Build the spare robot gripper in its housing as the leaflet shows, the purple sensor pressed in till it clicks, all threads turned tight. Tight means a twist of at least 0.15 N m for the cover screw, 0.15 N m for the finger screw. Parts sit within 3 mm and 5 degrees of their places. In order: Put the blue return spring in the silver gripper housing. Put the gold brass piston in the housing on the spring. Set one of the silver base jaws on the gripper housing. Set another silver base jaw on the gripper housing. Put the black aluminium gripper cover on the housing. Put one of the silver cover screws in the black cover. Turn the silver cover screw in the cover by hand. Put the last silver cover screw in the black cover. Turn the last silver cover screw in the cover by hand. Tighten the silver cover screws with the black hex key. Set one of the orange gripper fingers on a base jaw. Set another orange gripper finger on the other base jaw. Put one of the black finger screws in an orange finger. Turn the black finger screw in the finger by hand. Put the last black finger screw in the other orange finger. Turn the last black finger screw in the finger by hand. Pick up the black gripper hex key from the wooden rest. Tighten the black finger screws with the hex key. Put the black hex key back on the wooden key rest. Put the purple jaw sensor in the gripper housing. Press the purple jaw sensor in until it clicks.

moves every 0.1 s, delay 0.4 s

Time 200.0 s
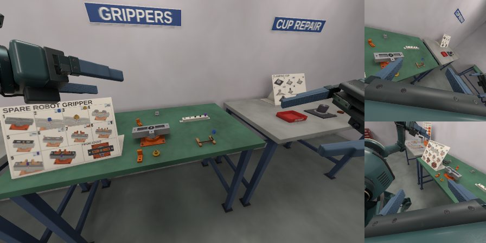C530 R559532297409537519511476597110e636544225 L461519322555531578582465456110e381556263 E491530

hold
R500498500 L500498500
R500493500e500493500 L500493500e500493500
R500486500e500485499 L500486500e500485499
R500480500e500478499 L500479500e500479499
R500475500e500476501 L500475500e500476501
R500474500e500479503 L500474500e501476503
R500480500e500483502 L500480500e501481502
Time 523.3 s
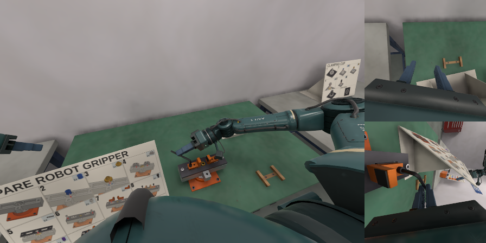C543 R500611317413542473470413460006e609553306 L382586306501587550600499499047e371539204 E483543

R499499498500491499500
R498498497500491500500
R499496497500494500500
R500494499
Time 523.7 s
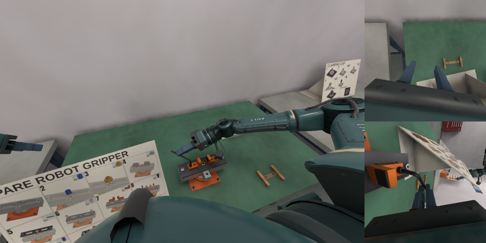C543 R500611317414542471471413460006e608553307 L382586306501587550600499500047e371539204 E483543

R500493499500499500500
R500491500
R502491500500498500500
R504490499500496500500
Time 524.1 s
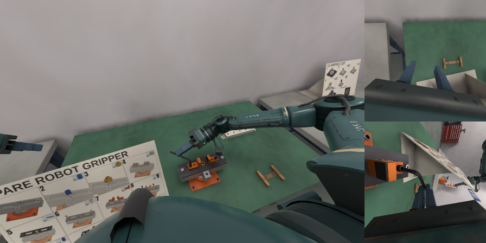C543 R500610316417543463475413457005e605553309 L382586306501587550600499500047e371539204 E483543

R507486499500493500500
R511483500500490500500
R517483500500487500500
R524485500500485500500
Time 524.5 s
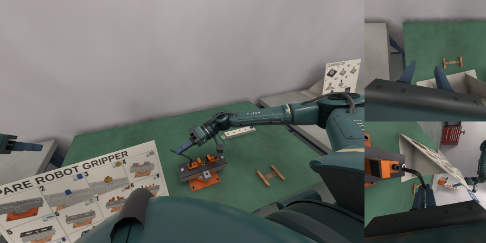C543 R500606316418543461476413456005e606550309 L382586306501587550600499499047e371539204 E483543

R530491500500484500500
R533499500500483500500
R532506501500483499500
R528512500500483499500
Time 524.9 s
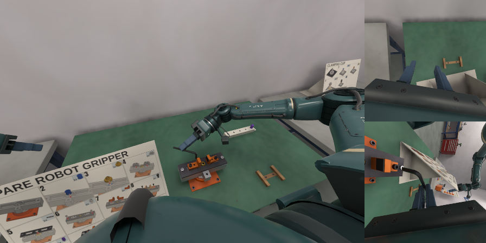C543 R505600315424543451482413453005e606548309 L382586306501587550600499499047e371539204 E483543

R522517499500485500500
R515519499500488500500
R509515499500491500500
R504510500500494500500
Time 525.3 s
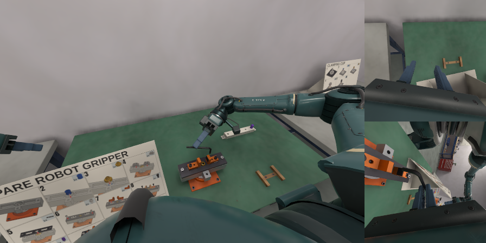C543 R520599316440543432495414450005e605547310 L382586306501587550600499499047e371539204 E483543

R501506500
hold
hold
hold
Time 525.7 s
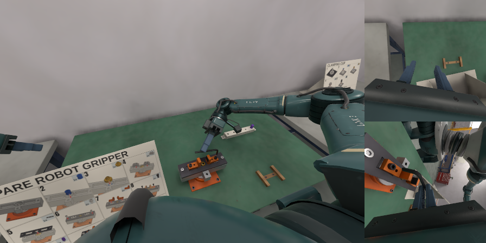C543 R526605315452542423504413450005e601550313 L382586306501587550600499500047e371539204 E483543

R500500499501501501500
R500501499502502502500
R500502499502502502500
R500503500
R499505500
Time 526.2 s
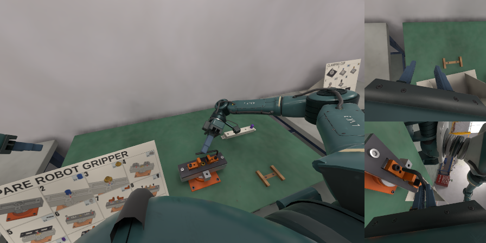C543 R526607315453543423504414450005e601550313 L382586306501587550600499500047e371539204 E483543

R499507500500501500500
R500507500
R501505500
R500502500
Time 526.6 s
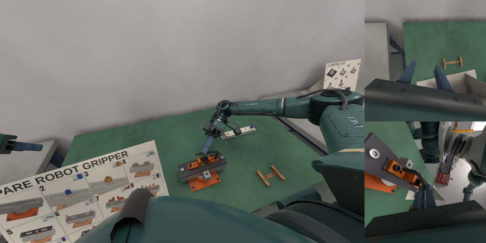C543 R526608315450543425505415448005e602551312 L382586306501587550600499499047e371539204 E483543

hold
hold
hold
R500500501
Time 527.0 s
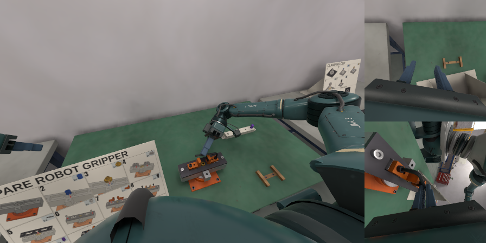C543 R526610315450543425504415448005e602552312 L382586306501587550600499499047e371539204 E483543

R499500501
R499500501500502501500
R499500502500504500500
R500500502500505500500
R501500502500505500500
R501500503500506500500
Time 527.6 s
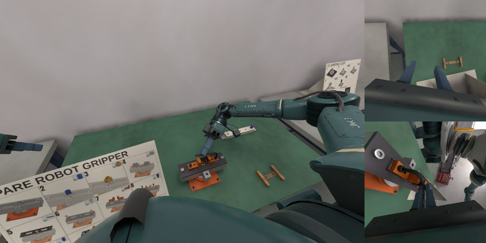C543 R526610315450543425504415448005e602552312 L382586306501587550600499499047e371539204 E483543

R501500503500506500500
R500500504500506500500
R500500504500507500500
R500501504500508500500
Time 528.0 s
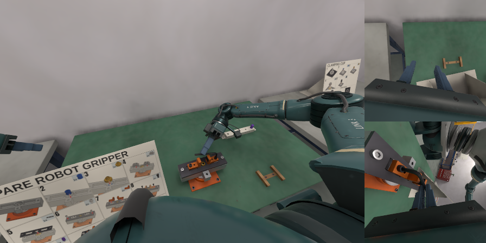C543 R526610316444543429500415447005e605552310 L382586306501587550600499499047e371539204 E483543

R500501504500508500500
R500500504500508500500
R501500504500508500500
R501500504500508500500
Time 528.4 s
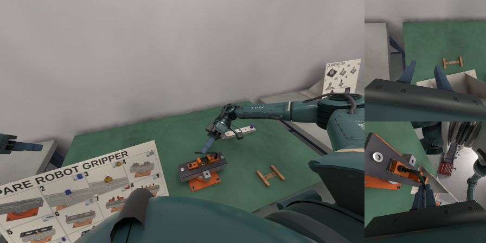C543 R526610318438543435496415447005e607551308 L382586306501587550600499499047e371539204 E483543

R501500504500508500500
R501500505500508500500
R501500505500508500500
R502500505500510500500
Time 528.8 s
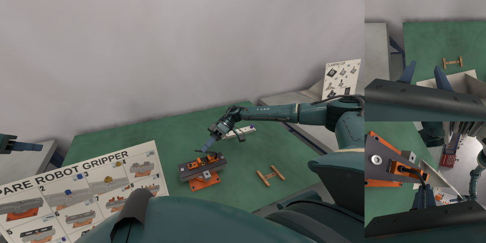C543 R526610320430543444489415448005e611551304 L382586306501587550600499499047e371539204 E483543

R503500507500512500500
R503500507500514500500
R504500508500514500500
R504499508500514500500
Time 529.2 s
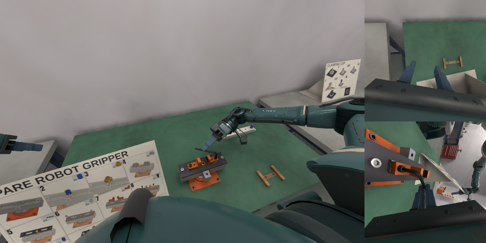C543 R526610321424543452483415450005e615551301 L382586306501587550600499499047e371539204 E483543

R505499508500513499500
R504499505500508499500
hold
hold
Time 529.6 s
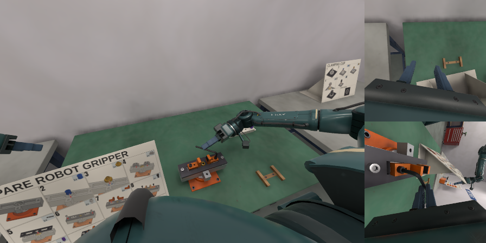C543 R527610324416543466476415454005e618550297 L382586306501587550600499499047e371539204 E483543

R504500505500508499500
R506500508500513499500
R506500506500510499500
R504500504
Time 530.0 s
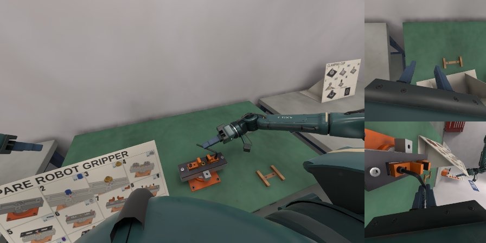C543 R528610325413543475470415457005e621550293 L382586306501587550600499500047e371539204 E483543

hold
hold
R505500505500508499500
R507500507500513499500
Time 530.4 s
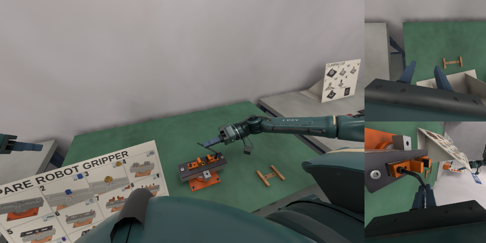C543 R529611327411543486466415461006e623549290 L382586306501587550600499499047e371539204 E483543

R507500506500510499500
hold
R505500503500502499500
hold
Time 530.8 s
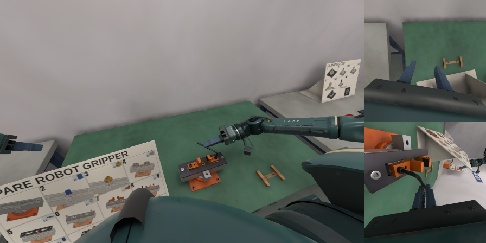C543 R529611327410543492463415463006e625549287 L382586306501587550600499499047e371539204 E483543

hold
R502499501500496499500
R500499499500492499500
R499499497500490499500
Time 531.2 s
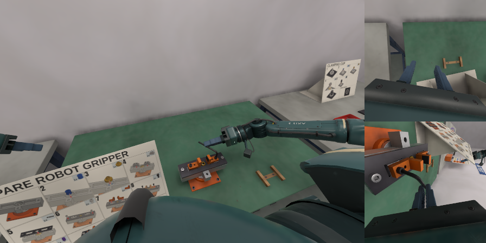C543 R530611328410543497461415465006e626548286 L382586306501587550600499499047e371539204 E483543

R498498496499490500500
R498497497499493500500
R499495499
R499492500
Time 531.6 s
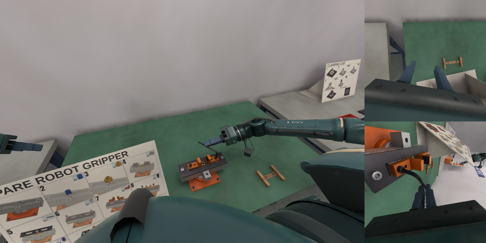C543 R530611327410543490463415462005e624549288 L382586306501587550600499500047e371539204 E483543

R500491500501500500500
R503493499502499499500
R508497497503498498500
R514499495505496496500
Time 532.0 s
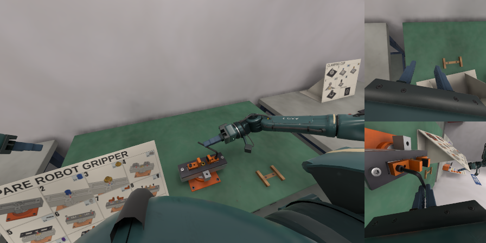C543 R529609327411543483466415460005e623549290 L382586306501587550600499500047e371539204 E483543

R519500493508494495500
R525501491511492494500
R530502490513490492500
R532502489514490491500
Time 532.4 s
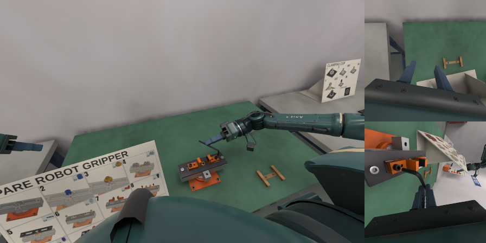C543 R531607326412545483466416457005e624548288 L382586306501587550600499499047e371539204 E483543

R533502490514490491500
R532502489514490492500
R532502490514490493500
R532502490514489493500e507499472 Le499500500
